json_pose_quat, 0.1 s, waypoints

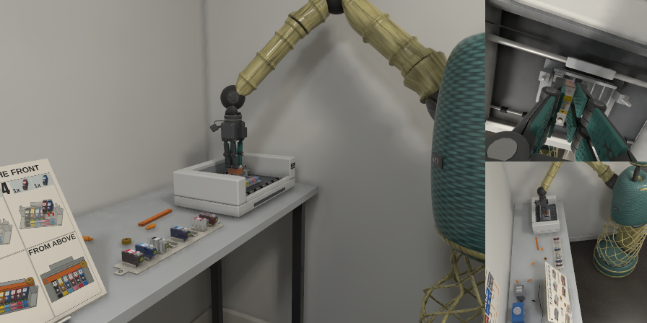R 724 -443 132, 1 0 -100, -44 -90 -1, 14. Base. Camera 574 926 409, 8 -98 -20, -100 -8 -2
{"arm": {"position": [0.724, -0.443, 0.132], "rotation": [0.003, -0.974, 0.228, -0.004], "gripper": 0.014}, "base": [0.000, 0.000, 0.000]}

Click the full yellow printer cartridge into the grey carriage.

{"arm": {"position": [0.724, -0.443, 0.133], "rotation": [0.005, -0.974, 0.228, 0.000], "gripper": 0.000}, "base": [0.000, 0.000, -0.001]}
